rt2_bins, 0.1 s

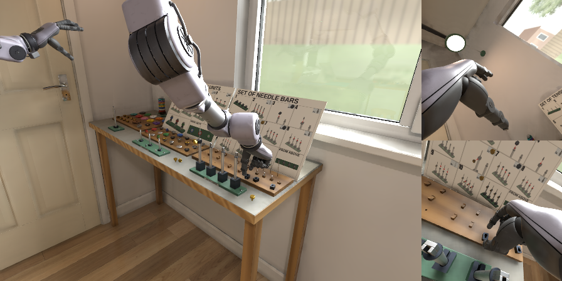R 289 -465 48, 7 19 -98, 90 -43 -2, 15, tips 15 25 125, 22 67 126, 5 43 74, -11 40 66, -27 37 60. L 288 257 449, 92 -15 -37, -34 20 -92, 96, tips 15 12 123, 26 -105 124, 5 -106 125, -16 -106 122, -40 -102 103. Base. Camera -446 -621 434, 87 35 -35, 38 -92 1

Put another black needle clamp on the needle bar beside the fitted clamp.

0 128 128 125 128 128 128 215 128 128 128 128 128 128 128 128 128 128 128 128 128 128 128 128 128 128 128 128 128 0 128 128 128 128 128 128 128 128 128 128 128 128 128 128 128 128 128 128
